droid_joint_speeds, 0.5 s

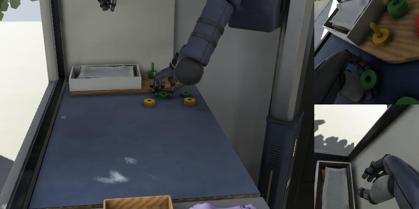R joints 93 -17 -84 49 57 -77 61, 623 195 1293, 0 0 -100, 99 13 0, 20, tips 15 29 124, 21 64 125, 4 65 125, -13 65 121, -28 66 109. L joints 6 40 -58 120 -11 -79 79, 364 159 951, 0 0 -100, -98 -21 0, 40, tips 15 -18 125, 23 -73 126, 6 -73 125, -10 -41 61, -22 -41 55. Torso joints 936. Base. Camera -416 1414 1544, 50 -77 -40, -84 -55 1

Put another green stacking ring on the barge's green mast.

[-0.01, 0.00, 0.00, 0.00, 0.00, 0.00, 0.00, 0.79, 0.000, 0.000, 0.000, 0.000, 0.000, 0.000, 0.000, 0.000, 0.000, 0.000, 0.000, 0.000, 0.000, 0.000, 0.000, 0.08, 0.03, 0.02, 0.21, 0.11, -0.21, -0.08, 0.59, 0.000, 0.000, -0.001, 0.000, -0.002, -0.002, -0.001, 0.000, 0.000, 0.000, 0.001, 0.005, 0.001, 0.002, 0.006, 0.003, 0.000, 0.000, 0.000]
